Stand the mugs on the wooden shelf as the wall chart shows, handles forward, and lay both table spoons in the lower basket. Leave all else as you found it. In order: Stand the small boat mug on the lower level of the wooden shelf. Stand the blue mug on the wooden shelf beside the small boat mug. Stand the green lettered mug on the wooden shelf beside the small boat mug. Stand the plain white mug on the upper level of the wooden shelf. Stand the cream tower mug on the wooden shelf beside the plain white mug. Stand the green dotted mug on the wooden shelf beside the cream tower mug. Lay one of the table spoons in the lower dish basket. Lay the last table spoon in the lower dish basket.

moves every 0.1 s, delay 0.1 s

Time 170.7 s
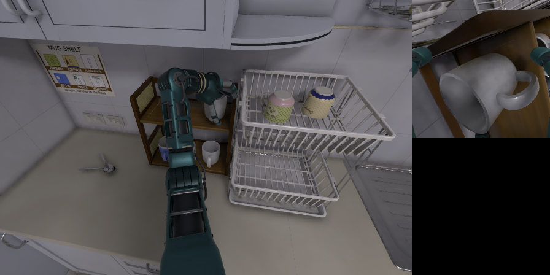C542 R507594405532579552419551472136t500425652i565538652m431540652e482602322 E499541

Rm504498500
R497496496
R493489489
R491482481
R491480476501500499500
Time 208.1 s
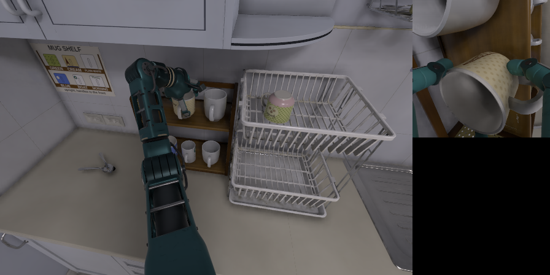C542 R477595409518586547426543449083t500452651i538522652m450529653e470592323 E499541

R502509505500501500500t499523496i465490488
R501507501t499523495i465491488m542475486
Rt499523495i465491488m542475486
R500501499t499523495i465491488m542475486
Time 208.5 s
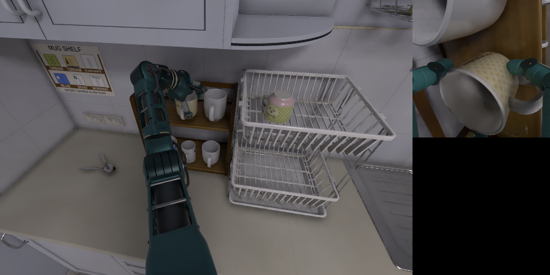C542 R480599413520587546424543451083t500452652i538522652m450529653e471591323 E499541

Rt499522496i465491488m542475486
R499501500t499517498i476490493m533480493
R499501500500500500500t500506500i491498499m512493500
Rt500499500i501500500m499500500
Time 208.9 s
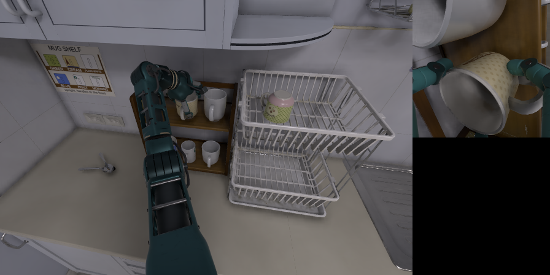C542 R480599413519587546424543451084t500452652i539522652m450529653e471591323 E499541

hold
Rt500499500i501501500m499501500
Rt500499500i502501500m499501500
Rt500494500i506504500m496502500
Rt500487500i514508500m491505500
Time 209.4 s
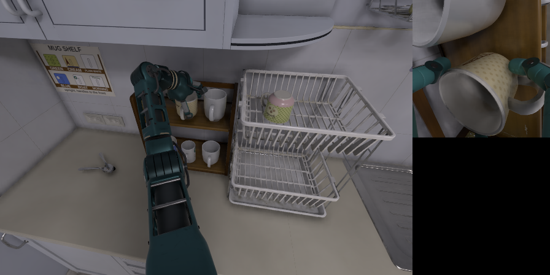C542 R480599413519587546424543451090t500448652i541524652m447531653e471591323 E499541

Rt500485500i515509500m489506500
Rt500491501m494504500
Rm499501500
Rm502499499
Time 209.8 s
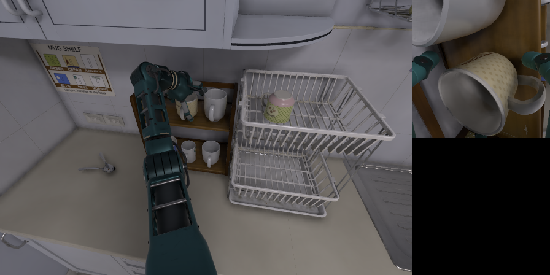C542 R479599413519587546424543451119t500433653i556533652m437536653e471591323 E499541

Rm503498500
Rm504498500
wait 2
R498491495504500499500
R496483489507500498500
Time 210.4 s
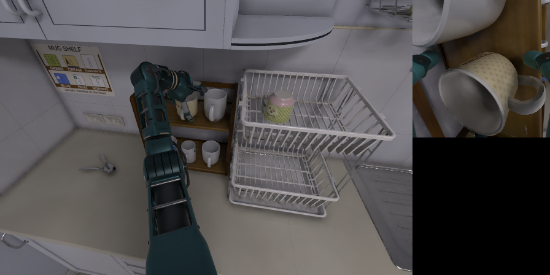C542 R480599413519586547424543451116t500434653i557533652m442534653e471591323 E499541

R495478485509500498500
R498478483509500499500
R504480479509499503500
R510482474509499507500
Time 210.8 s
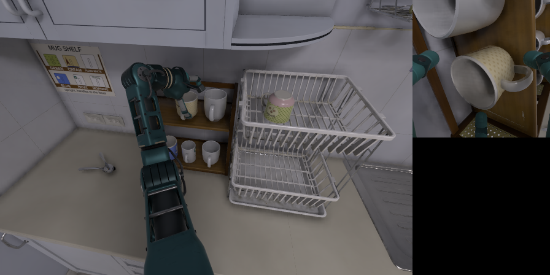C542 R478590407521579557425551457116t500434653i557533652m442533653e469597321 E499541

R519482467510498512500
R525480460511497515500
R531478453513495516500
R533478451514493516500
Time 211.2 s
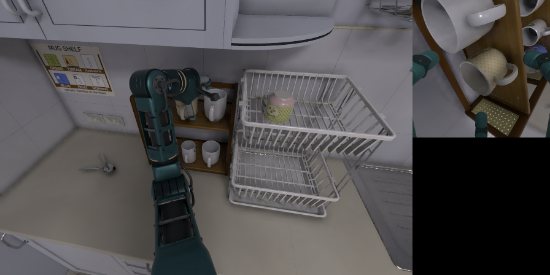C542 R484583395508573568419545461116t500434653i557533652m442533653e474607318 E499541

R534481453514492516500
R533483459513491516500
R531486465512490514500
R530488469511489513500
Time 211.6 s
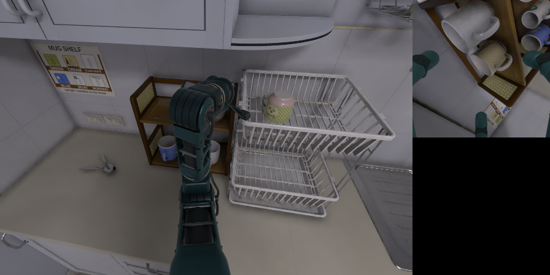C542 R496574377485557581415534460116t500434653i557533652m442533653e490614317 E499541

R530491472510488514500
R530492474507488515500
R530492475504489515500
R529492477500489514500
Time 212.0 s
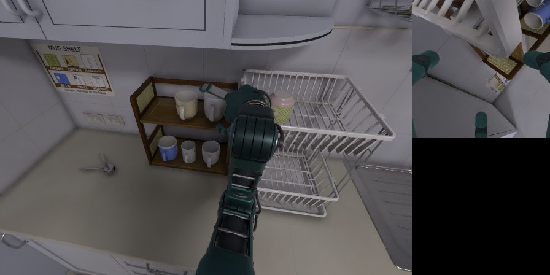C542 R509569363460538583416522450116t500434653i557533652m442533653e516617312 E499541

R529492480497490513500
R530491483494491513500
R535489488492492512500
R541487493489493511500
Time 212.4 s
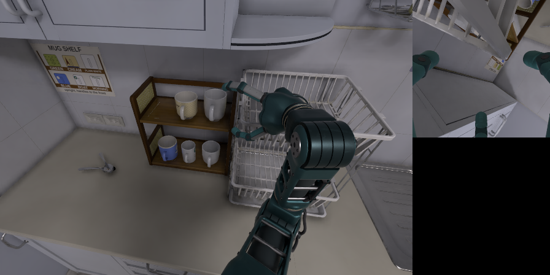C542 R521566355443533576421504439116t500434653i557533652m442533653e538614303 E499541

R547485499487494510500
R550485505486495509500
R550489511486496508500
R546494516486498507500
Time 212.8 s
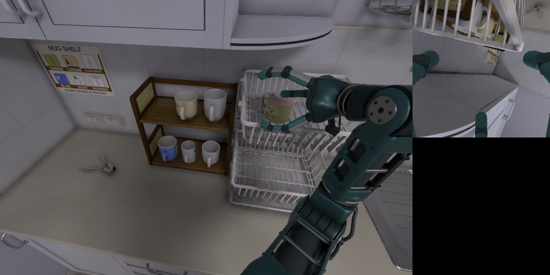C542 R540560355432536564427481434116t500434653i557533652m442533653e554602297 E499541

R541501522486500505500
R537506526486501502500
R532513531487501500500
R528519535487501499500
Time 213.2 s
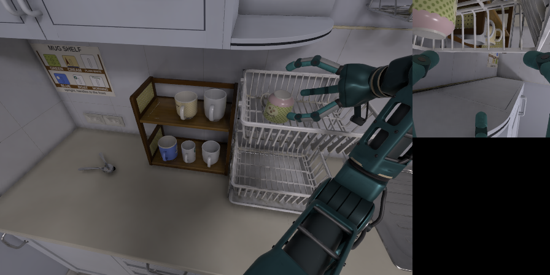C542 R557560363429543555430464438116t500434653i557533652m442533653e560587298 E499541

R524524537488501497500
R520526535489502495500
R514525531490502495500
R510522525492502495500
